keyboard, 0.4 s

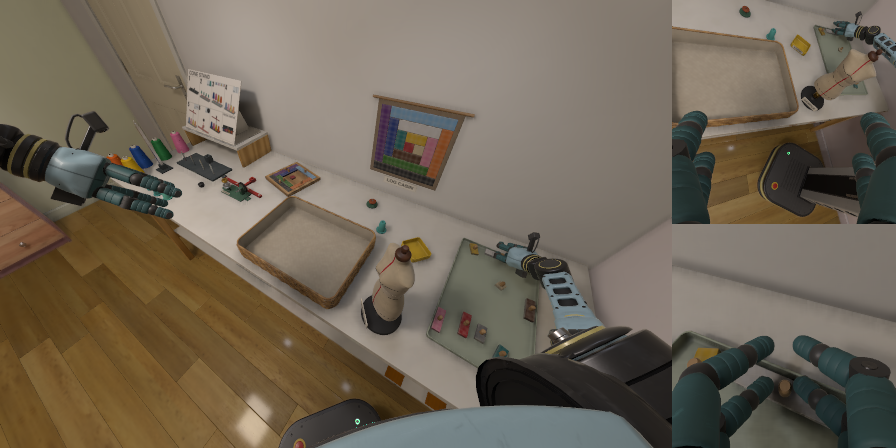R 607 650 483, 15 58 80, 98 1 -19, 13, tips 19 -15 131, 19 15 131, -19 15 131, -19 -16 131. L -310 265 314, 70 68 24, 63 -41 -66, 112, tips 19 66 131, 19 -66 131, -19 -66 131, -19 66 131. Base. Camera 699, 0 73 68, 100 0 0

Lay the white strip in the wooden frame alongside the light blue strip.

R> a1 f4 x13 thumb 0 6 0 index 0 -5 0 middle 0 0 1 ring 0 5 0
